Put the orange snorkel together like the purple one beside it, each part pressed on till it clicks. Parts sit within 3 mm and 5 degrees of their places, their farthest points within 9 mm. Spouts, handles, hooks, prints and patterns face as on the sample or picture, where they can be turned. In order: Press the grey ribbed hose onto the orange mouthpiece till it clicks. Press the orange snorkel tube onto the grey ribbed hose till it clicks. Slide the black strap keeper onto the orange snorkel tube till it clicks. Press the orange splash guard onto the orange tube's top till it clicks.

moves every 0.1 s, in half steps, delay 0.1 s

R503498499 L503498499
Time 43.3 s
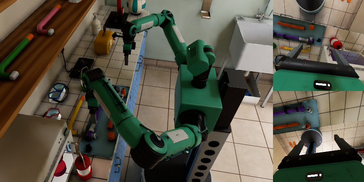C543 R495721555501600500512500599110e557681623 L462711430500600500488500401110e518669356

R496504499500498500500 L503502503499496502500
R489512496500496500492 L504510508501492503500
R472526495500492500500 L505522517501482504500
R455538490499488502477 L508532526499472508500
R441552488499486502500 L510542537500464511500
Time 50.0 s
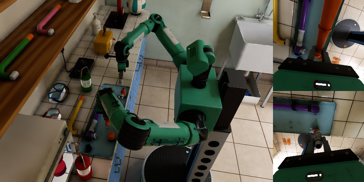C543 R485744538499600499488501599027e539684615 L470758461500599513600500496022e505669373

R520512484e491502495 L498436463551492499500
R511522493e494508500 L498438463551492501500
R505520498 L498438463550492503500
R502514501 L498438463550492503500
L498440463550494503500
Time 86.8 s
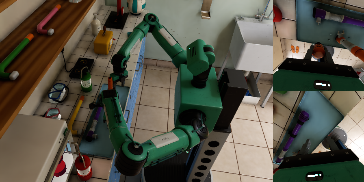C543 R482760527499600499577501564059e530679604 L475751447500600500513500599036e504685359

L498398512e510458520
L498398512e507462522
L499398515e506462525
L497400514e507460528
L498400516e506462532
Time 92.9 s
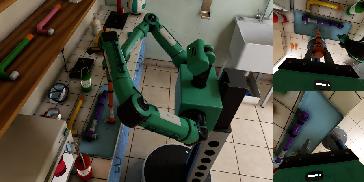C543 R482760528499600499577501564059e530679604 L473693477500600502513498599036e504659391

hold
hold
L504500499500500500532
hold
hold
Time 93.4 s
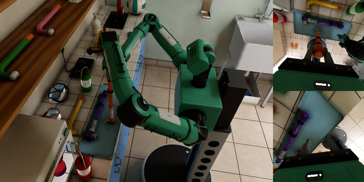C543 R482760528499600499577501564059e530679604 L473693477500600502513498599044e504659391

hold
hold
L503492499
L503486499499500502500
L503476499
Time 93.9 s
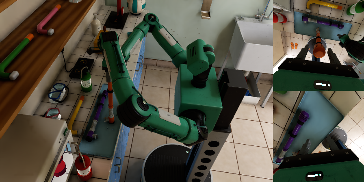C543 R482760528499600499577501564059e530679604 L473693477500600502513498599068e504659391

L505462498
L510448495e511484512
L517440493e518478510
L526442481e520482496
L533452465e521488478
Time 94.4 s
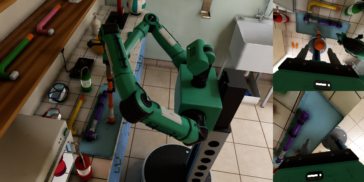C543 R482760528500600499577501564059e530679604 L475681477499600501513499599068e507654393

L537472443e520498454
L538492427e521508433
L537504424e521514429
L533510429e519518434
L524510445e513518450
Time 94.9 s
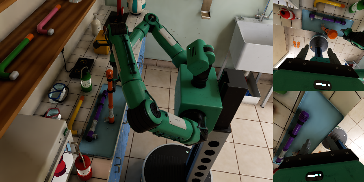C543 R482760528499600499577501564059e530679604 L483675463499600502513498599068e514654379

R502500501 L514506465e509514469
L510502484
L506500496
hold
hold
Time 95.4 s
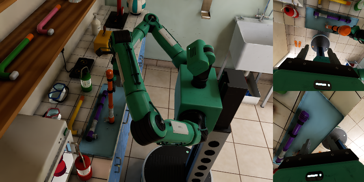C543 R482760527500600499577501564059e530679604 L487677452499600502513498599068e517657370

hold
hold
hold
hold
hold
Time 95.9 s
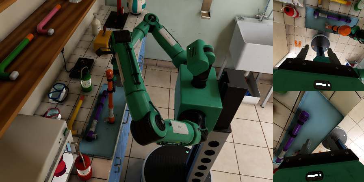C543 R482760527499600499577501564059e530679604 L488677453500600501513499599068e517657370

hold
hold
hold
hold
hold
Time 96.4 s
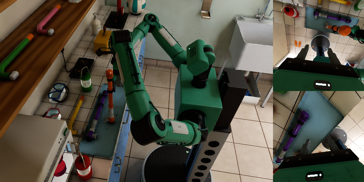C543 R482760527499600499577501564059e530679604 L488677453500600501513499599068e517657370

done
